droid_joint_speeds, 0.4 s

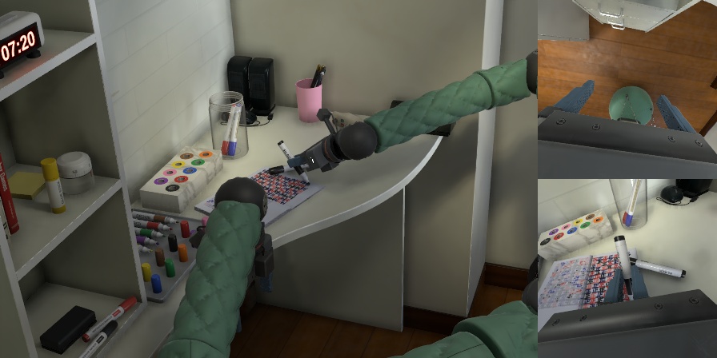R joints 82 71 -93 120 21 -61 83, 812 -423 811, 86 -17 -48, -19 -98 0, 15. L joints 88 53 -79 126 93 -98 73, 613 186 866, 0 0 -100, 0 -100 0, 110. Torso joints 467. Base. Camera 9 1191 1768, 42 -77 -49, -89 -45 -7

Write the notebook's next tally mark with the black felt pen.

[0.01, -0.02, 0.01, 0.01, 0.01, -0.03, 0.00, 1.00, 0.00, 0.00, 0.00, 0.00, 0.00, 0.00, 0.00, 0.00, 0.000, 0.000, 0.000, 0.000]
